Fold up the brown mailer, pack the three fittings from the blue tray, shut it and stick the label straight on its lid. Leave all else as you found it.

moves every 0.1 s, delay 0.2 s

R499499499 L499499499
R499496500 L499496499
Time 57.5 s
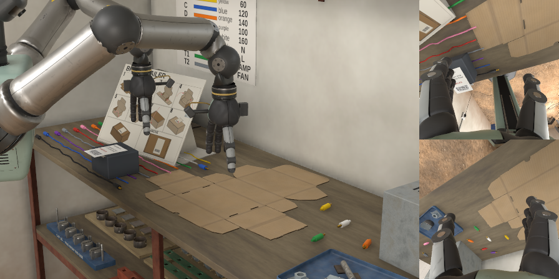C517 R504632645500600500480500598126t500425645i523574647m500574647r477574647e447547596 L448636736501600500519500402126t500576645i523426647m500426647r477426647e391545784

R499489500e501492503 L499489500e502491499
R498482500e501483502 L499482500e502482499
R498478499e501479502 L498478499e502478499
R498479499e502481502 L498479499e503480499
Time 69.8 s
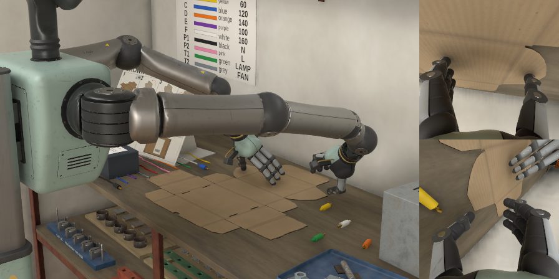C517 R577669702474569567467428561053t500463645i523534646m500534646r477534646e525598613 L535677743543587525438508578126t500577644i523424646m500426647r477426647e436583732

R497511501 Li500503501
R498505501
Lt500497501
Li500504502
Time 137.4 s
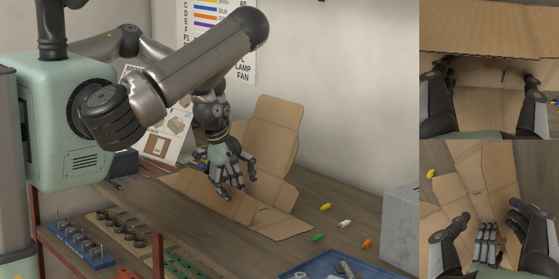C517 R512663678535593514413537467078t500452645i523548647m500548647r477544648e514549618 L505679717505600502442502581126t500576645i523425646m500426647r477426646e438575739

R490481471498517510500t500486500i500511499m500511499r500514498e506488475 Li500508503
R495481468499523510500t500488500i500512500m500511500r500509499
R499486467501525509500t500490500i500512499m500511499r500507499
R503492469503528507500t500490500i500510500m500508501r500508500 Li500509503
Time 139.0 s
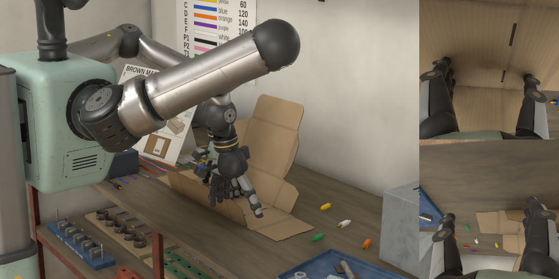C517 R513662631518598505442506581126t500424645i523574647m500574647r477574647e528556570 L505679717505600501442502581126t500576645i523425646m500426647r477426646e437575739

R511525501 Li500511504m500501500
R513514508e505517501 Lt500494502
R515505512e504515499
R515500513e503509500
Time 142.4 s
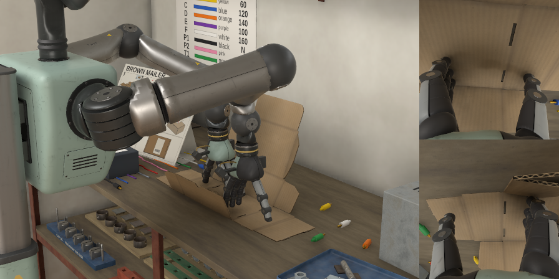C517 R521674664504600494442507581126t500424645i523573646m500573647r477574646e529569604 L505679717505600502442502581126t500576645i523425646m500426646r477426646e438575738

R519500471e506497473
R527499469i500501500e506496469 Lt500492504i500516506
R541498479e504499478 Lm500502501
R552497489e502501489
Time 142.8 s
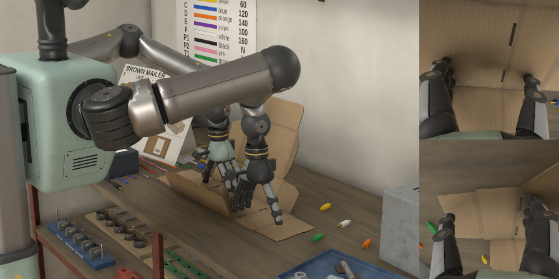C517 R529674655504600494442507581126t500424645i523573647m500573647r477574646e531568593 L505679717505600502442502581126t500576645i523425646m500426646r477426646e438575738

R555496495e500500499 Li500516505
R553496502499500501500 Lt500491503
R550496513498500501500
R545497523498500502500 Lm500501500
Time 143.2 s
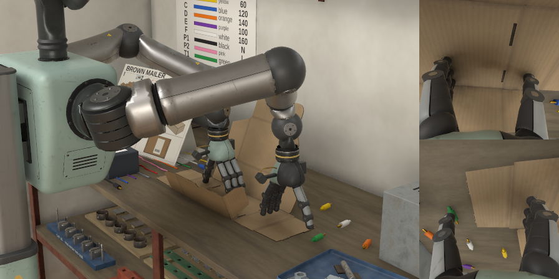C517 R551673650503600494442507581126t500424645i523574646m500573647r477574646e531568592 L505678717505600501442502581126t500576645i523426647m500426647r477426646e437575739

R538498530498500502500
R528498534498500502500e478518566
R516499536497500502500e470525570
R504499532498500501500e472525555
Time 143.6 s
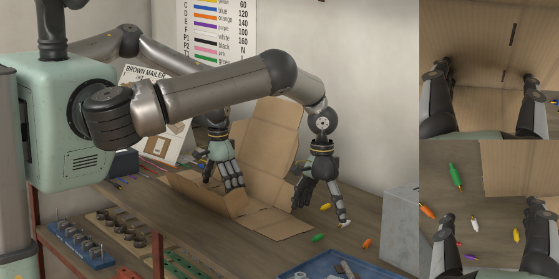C517 R570672660499600492441506581126t500424645i523574646m500573647r477574646e526574615 L505679717505600501442502581126t500576645i523426647m500426646r477426646e437575739

R490504515499500501500e487512521 Lt500491503i500516504m500500501
R480507499499500501500i500507498e505498492
R481506488i500503499
R482504486
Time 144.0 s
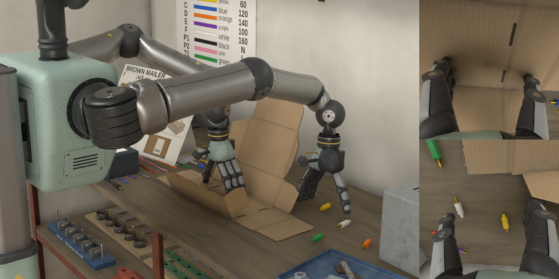C517 R569673670496599488441507580126t500424645i523572647m500573647r477574646e521579626 L505679717505600501442502581126t500576645i523425646m500426647r477426646e438575738

R482503488502500498500 Li500517505
R482501490504500495500 Lt500491503m500501500
R483499491507500491500
R481499491509500487500
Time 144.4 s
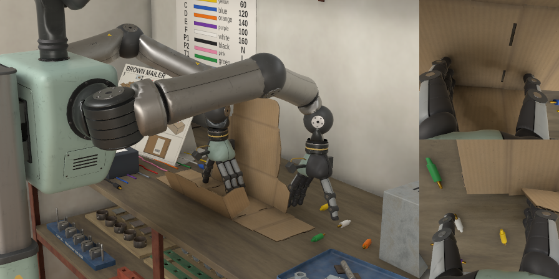C517 R562675665498599490441507581126t500425645i523574647m500573647r477574646e527574611 L505679717505600502442502581126t500576645i523425646m500426647r477426646e437575739

R480498493511500485500
R478498495512499485500 Li500517505
R477499497511499486500 Li500517506
R476500500508499489500e501497488 Lm500502500
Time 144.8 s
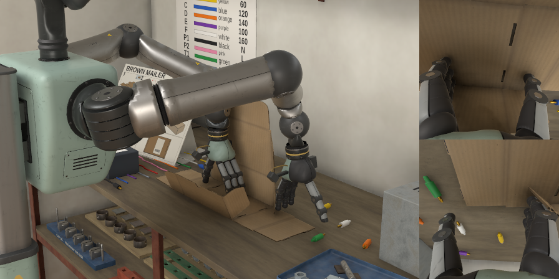C517 R554674662518598504443507582126t500425645i523574647m500573647r477574646e532570592 L505679717505600501442502581126t500576644i523426646m500426647r477426646e437575739

R476499505505500494500e499496502 Li500518506
R474499510 Lt500491504
R472500515499499501500
R474501520496499504500 Lm500501501
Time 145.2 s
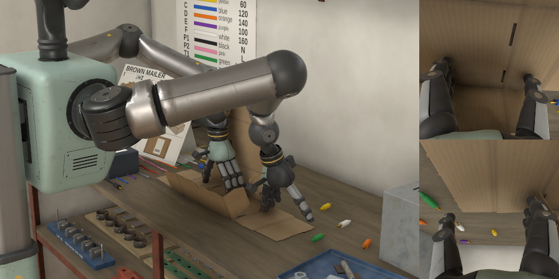C517 R544674663532594514444506583126t500425645i523574647m500573647r477574646e532569591 L505679717505600501442502581126t500576644i523426647m500426646r477426646e437575739

R479501525494499507500 Lt500490504
R487500525493500509500r500506498 Lm500500501
R495501520493500509500r500506498
R500501514495500507500r500505498
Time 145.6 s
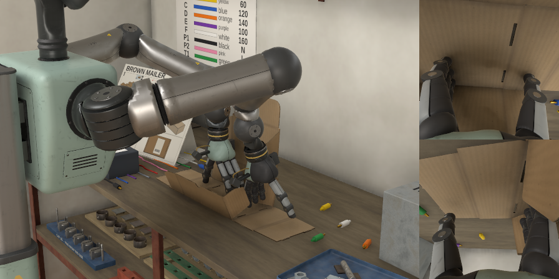C517 R534674671525597509443507582126t500425645i523574647m500573647r477571648e529570603 L505679717505600501442502581126t500576645i523426647m500426647r477426646e438575738

R502500507
hold
R501500500 Lm500501500
hold
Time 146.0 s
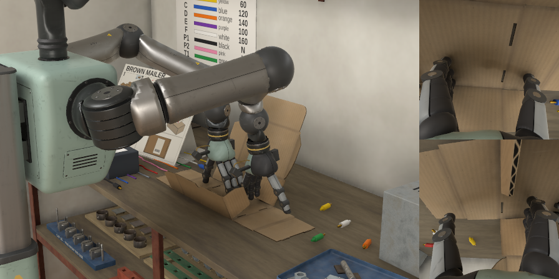C517 R534674676517599503442507581126t500425645i523574647m500573647r477576646e528571608 L505679717505600501442502581126t500576645i523426647m500426647r477426646e438575738

hold
Rr500499500
R501500498
R503500487502500497500r500499501e503496488
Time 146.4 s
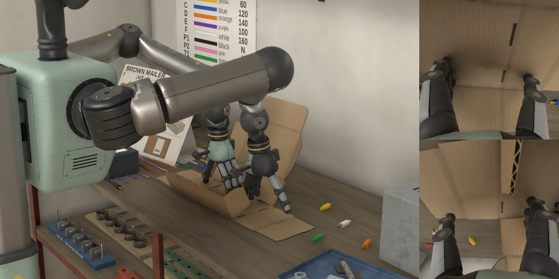C517 R534674676517599504442507581126t500425645i523574647m500573647r477576646e528571608 L505679717505600501442502581126t500576645i523426647m500426647r477426646e438575739

R508499475504500494500r500499501
R516499469505500494500r500498501 Li500518505
R522497470503500496500 L498507500
R514480479499500500500 L496489499
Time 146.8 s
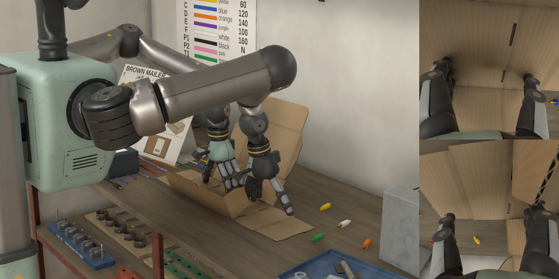C517 R537674669522597508443507582126t500424645i523574647m500573647r477576646e530569597 L505679717505600501442502581126t500576645i523426647m500426647r477426646e438575738

R500461490496500505500e495476490 L494469498t500491503
R487453500495500507500 L490454497t500499500i500505501m500500499
R478456507494500508500 L484452497t500506498i500489497m500499500e487469501
R471468518495500508500 L474460498502500500500t500508497i500485496e481474506
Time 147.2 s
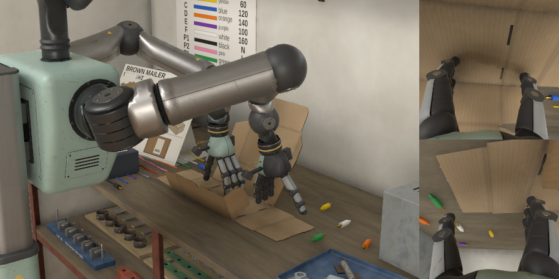C517 R542666661521598507443506582126t500424645i523574647m500573647r477574647e530564590 L504673717504600502442500581124t500568648i523441651m500427647r477426646e436571739

R467483528496500508500e486484537 L464470500e474474509
R467501535499500506500e487493539 L452480502502500500500i500494497e466475512
R469513536502500504500e492507535 L442486503503499500500i500497499e460481515
R475526527502500503500e498519527 L437491502503499501500e457490517
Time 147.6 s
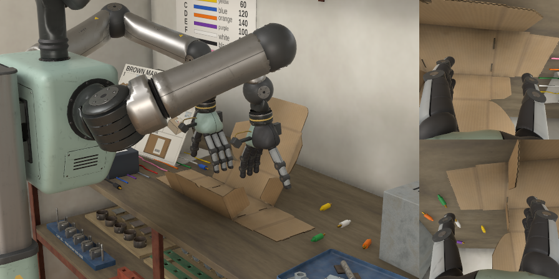C517 R529652670509600500442505581126t500424645i523574647m500573647r477574647e524555602 L491654716505600505442498581126t500574646i523428648m500425647r477426646e422556744

R484533517502500502500e502527520 L437494501504500500500e457495516
R493538507 L444504502504500499500e462503515
R498540501 L452516503504499498500e469510514
R500534499 L462527505504499497500
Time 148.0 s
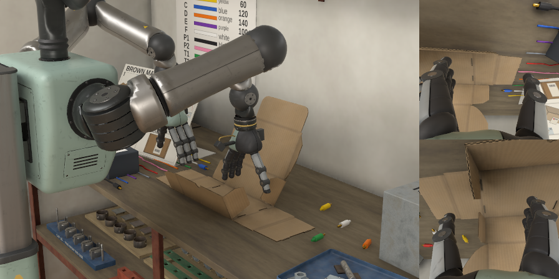C517 R520664681505600503442501581126t500424645i523574646m500573647r477574647e525564612 L465651719506599511441495581126t500575645i523426647m500426647r477426646e403553751

R500526499 L470534506504500497500
R500519499 L479534507503501497500
R500514499 L487530508502500498500
R499508499i500499501 L496526508501500499500
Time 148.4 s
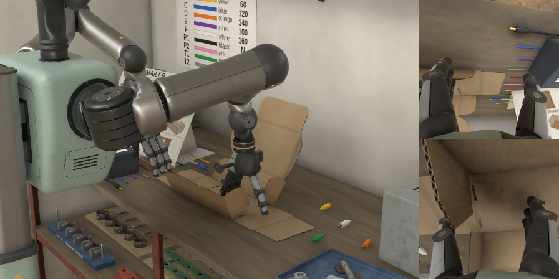C517 R520678681505600503442500581126t500424645i523574646m500573647r477574647e526572614 L449664722511598517441493580126t500575645i523426647m500426647r477425646e395562757

Ri500498501 L503522510
L511513512
Rt500501500 L515504512
R500507498i500498501m500501500 L516500510
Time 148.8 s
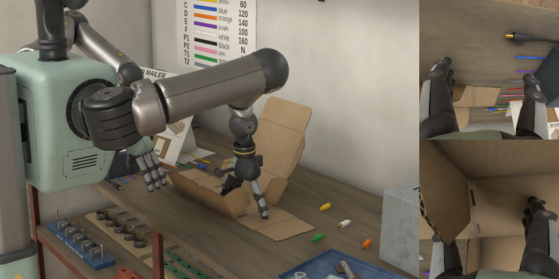C517 R520679681504600504441499581126t500423645i523575646m500574647r477574647e526573613 L449674726512598518441493580126t500575645i523426647m500426647r477426646e395569759

L517499509
Rt500502501 L518499508499500501500
Ri500497501 L520499506498500503500
L524499503496500505500
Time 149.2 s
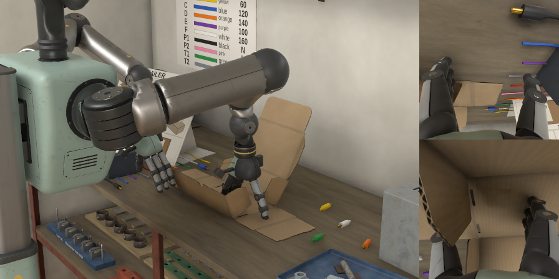C517 R520679681503600504441499581126t500423644i523575646m500574647r477574647e526573613 L456675731512598518441493580126t500575645i523426647m500426647r477426646e398570758

Rt500503501 L527499501495499507500
Ri500497501 L530499497494499509500
L532499493493500509500e540496484
R499507498499500499500t500503502i500496502 L532499488495500506500r500498499e538494482
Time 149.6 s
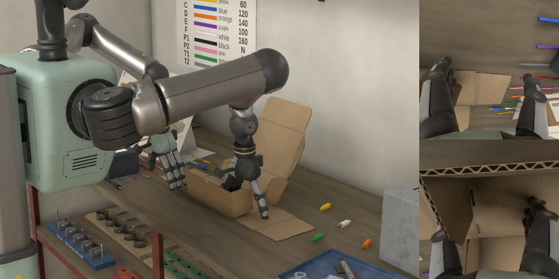C517 R520679682504600504441499581126t500423644i523575646m500574647r477574647e526573613 L466675732503599511441493580126t500575645i523426647m500426647r477427647e409569755

Rt500504502m500500499 L531499485r500497499
L526500479i500495498r500499500
Ri500496502 L521500474i500484494m500497498
Rt500505502 L510500476i500481493m500499499
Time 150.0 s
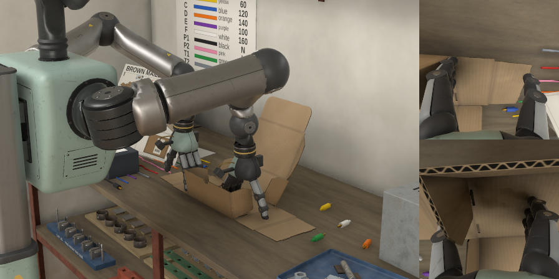C517 R520679682503600504441499581126t500423644i523574646m500574647r477574647e526573613 L479674727496600506442493581126t500575645i523441652m500428648r477426646e423568748

L502499484i500488495
Ri500495502 L499500492i500492496
Rm500499501 L498501496
Ri500494502 Li500495498
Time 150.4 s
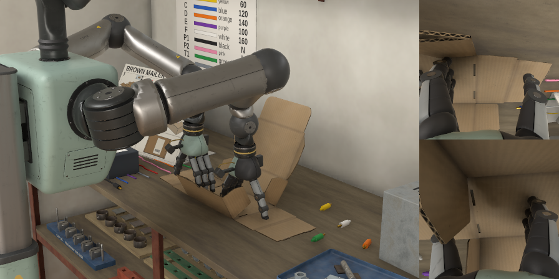C517 R520679681503600504441499581126t500424645i523576646m500575646r477574647e526573614 L483674719496600506441493581126t500575645i523425646m500426646r477426647e427569745

Rt500505502 Li500497499
Li500498500
Ri500494503 Li500500501
Ri500493503 Lt500497499
Rm500499501 Lt500498500
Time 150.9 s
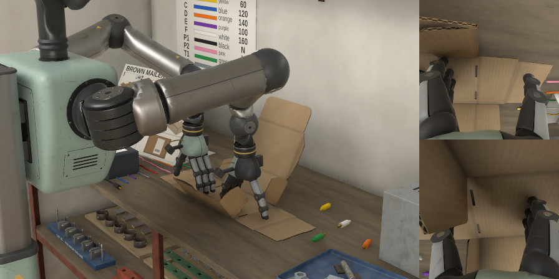C517 R520679681503600504441499581126t500424644i523575646m500574646r477574647e526573613 L483674718496600505441493580126t500576645i523421645m500426646r477426647e427569745

Lt500480506i500500499
Rt500506503 Lt500470508
Ri500492503 Lt500469507
Lt500467503
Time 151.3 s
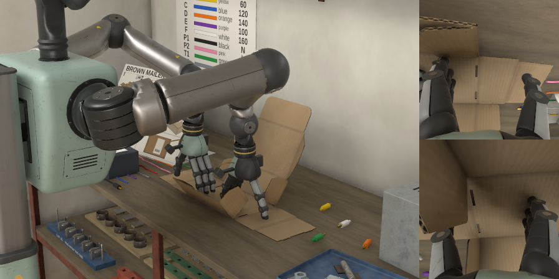C517 R520679681503600504441499581126t500424645i523575646m500574647r477574647e526573613 L483674718496600505441494580123t500566648i523422645m500426646r477426647e427569745

Rm500499500 Lt500467499
Lt500467497
Ri500492503 Lt500468493
Rm500499500 Lt500474492
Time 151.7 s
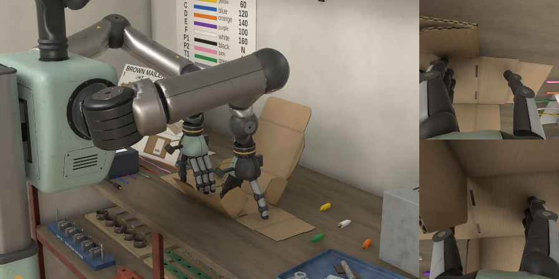C517 R520679681503600504441499581126t500424645i523575646m500574647r477574647e526573613 L483674718496600505441494580085t500529652i523422645m500426646r477426647e428569745

Ri500491503 Lt500480491
Rt500507502 Lt500486491
Lt500489490
L498500502t500490490
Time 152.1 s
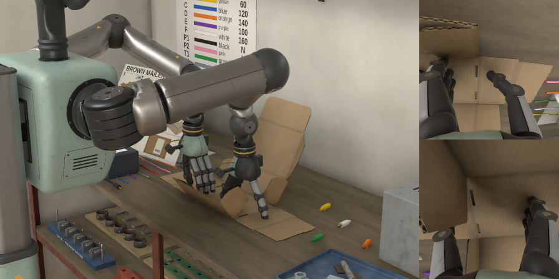C517 R520679681503600504441499581126t500424645i523575646m500574646r477574647e526573613 L483674718496600505441493580056t500500644i523422644m500426646r477426647e428569745

R500508498 L497500515500503500500t500491489
R500509499m500498501 L495500529501504500500t500492488
R499511499t500507503i500490504 L485500533t500494489e481497511
R499512499 L477500532t500496493e475496513
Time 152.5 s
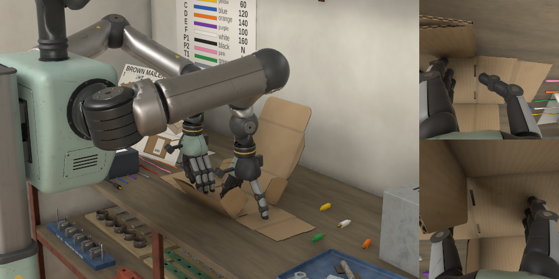C517 R520679681503600504441499581126t500424644i523575646m500574646r477574647e526573614 L483674722496600506443493582045t500488633i523421644m500426646r477426647e425569747

Ri500490504 L485499540e476498512
R500512498i500490504 L499498550e488501506
Rt500508504 L509496555e498501501
Rt500509504 L515496552e505502498
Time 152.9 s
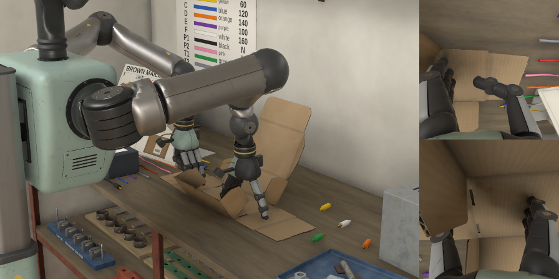C517 R520679682503600504441498581126t500423644i523574646m500574647r477574647e526573613 L477674739497600506444493583040t500483624i523422644m500426646r477426647e416568752

L523496547t500499500e518504492
L532496540t500499498
Rm500499501 L540496531t500499497
Rt500510504 L543497522t500499496e544522475
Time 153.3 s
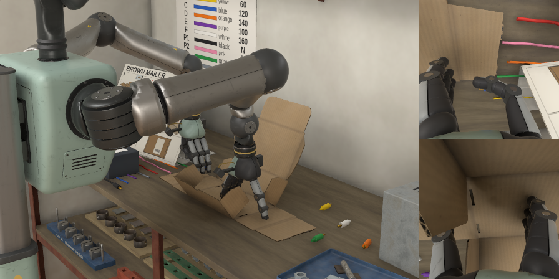C517 R520679682503600504441498581126t500423645i523574647m500574647r477574647e526573613 L485672761496600506444493583039t500483623i523422644m500426646r477426647e423570748

L540498510500500501500t500500496e547524468
Ri500489503m500499500 L536500499
L521501489500500501500t500500497
L501505482499499501500t500500497
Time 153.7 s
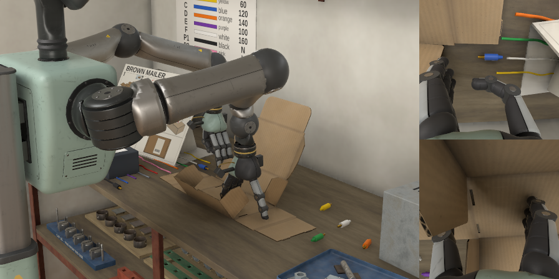C517 R520679682503600504441499581126t500424645i523575647m500574647r477574647e526573613 L502672768495600505444493583039t500482619i523427647m500426646r477426647e442578735

Ri500489504 L488508480499499501500
Rt500511504 L484508480499500501500t500501501
L484509477498501503500t500502505
L487506479499502503500t500501506
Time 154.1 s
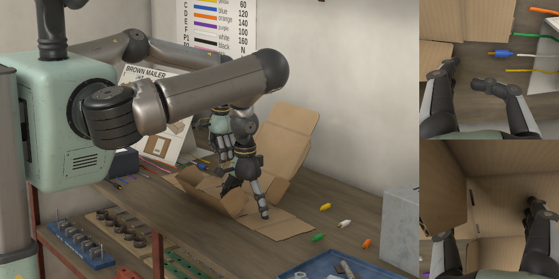C517 R520679682503600504442499581126t500423645i523574646m500573647r477574647e526573613 L501672765494600504443493582037t500481618i523439651m500426647r477426647e438577739

R499512498t500512504m500501500 L489503480503501498500m499500500
L488503480507501491500t500500503m499500501
L489501479510501486500i501478493m499500500
Rt500512504 L489499478512500483500i500484495
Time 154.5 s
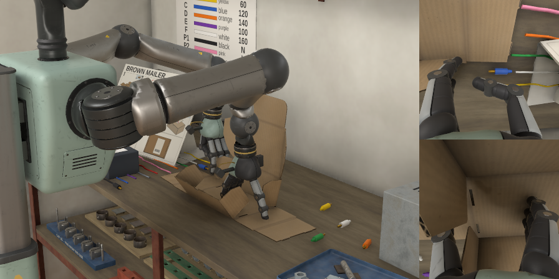C517 R520679682503600504442499581126t500423645i523575646m500574647r477574647e526573613 L494674758495600505444493582039t500483623i523443651m500426647r477426647e428575746

L490498479512500484500
Ri500488505m500499500 L491498479510500486500
L494499476506500491500i500502501
Ri500487505 L497500474502501496500i501505502m499495498
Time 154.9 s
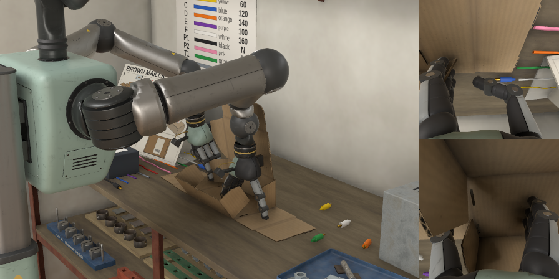C517 R520679681503600504442499581126t500424645i523575646m500575647r477574647e526573613 L491674750515597520443492582037t500483625i523421645m500428647r477426647e415573753

L501500470500502500500i502508503m498491496e514497493
L506500466498502503500i504508504m496485494e522496489
L513501467496502506500t500500499i505508504m495483494r500493497e528500486
Ri500487504 L519501473494502508500t500499497i507509504m494489496r499485493e531501483
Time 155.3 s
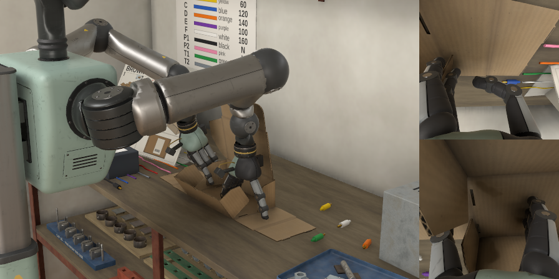C517 R520679682503600504441499581126t500424644i523575647m500574646r477574647e526573613 L490674740523594525440493580027t500483624i523417642m500438651r477433650e417572752

Rt500512505 L520500483493502509500e528500483
L517500492494501508500e523496484
L510500498497500505500
Rt500512505i500486505m500499501 L505500501499500502500t500501501
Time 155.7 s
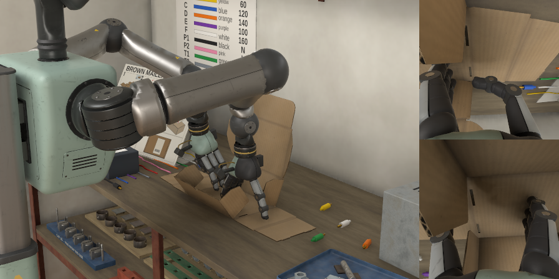C517 R520679682503600504441499581126t500424645i523575646m500574646r477574647e526573614 L497674729512598516443493582039t500482622i523425646m500425646r477424645e429572745

hold
Lt500501500
Rt500512504 Lt500499498
Ri500485504m500498500 Lt500499497
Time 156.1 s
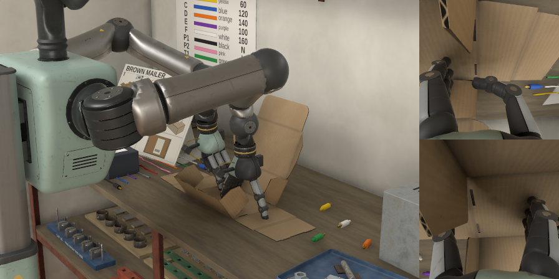C517 R520679682503600504441499581126t500424645i523575646m500574647r477574647e526573614 L499674729509599515443493582040t500483622i523425646m500425646r477422644e430572744

Lt500499497
Lt500500497
Ri500485505 L501500500t500500497
L502501500t500500497
hold
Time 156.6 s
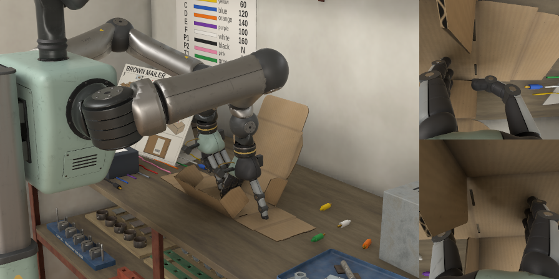C517 R520679682503600504441499581126t500424645i523575646m500574646r477574647e526573614 L499674729509598515443493582039t500482618i523425646m500425646r477422644e430572744

Ri500484505 Lt500500498
hold
hold
Ri500484506 L489499507502500497500t500526523i500505501m500504501r500509503
Rt500513504m500499501 L478499516504500494500t500554530i500509501m500508501r500513503
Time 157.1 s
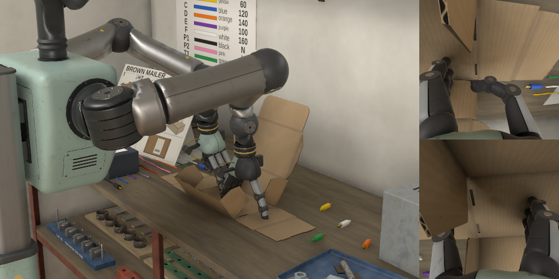C517 R520679682503600504441499581126t500424645i523575646m500574646r477574647e526573614 L499674729509598515443493582039t500482615i523425646m500425646r477422644e431572743

Ri500483506 L474500526504500494500i500511501m500511501r500515503
L476500531503500496500t500556512i500511500m500511500r500513501
Rm500498501 L474497529499500502500t500538503i500511500m500510499r500512500e472496513
L473494522495500506500t500523499i500511499m500510499r500511499e478493508
